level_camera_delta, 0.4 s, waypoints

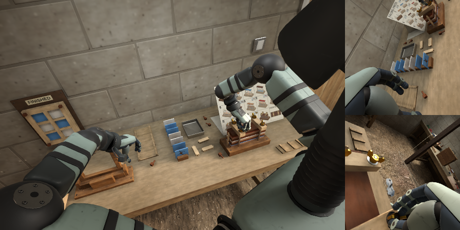R 277 611 639, 0 100 0, 68 0 -73, 12, tips 12 26 104, 20 51 106, 5 50 105, -8 34 55. L -211 505 433, 0 100 0, -44 0 -90, 41, tips 13 -12 105, 20 -66 105, 5 -66 105, -8 -34 55. Base. Camera 779, -7 61 79, 99 12 0

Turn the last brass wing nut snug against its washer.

R499483499500417500495t501502501i500500500m500496498r500500500 L497501498500500500501t500500500i500500500m500500500r500500500 B500500500
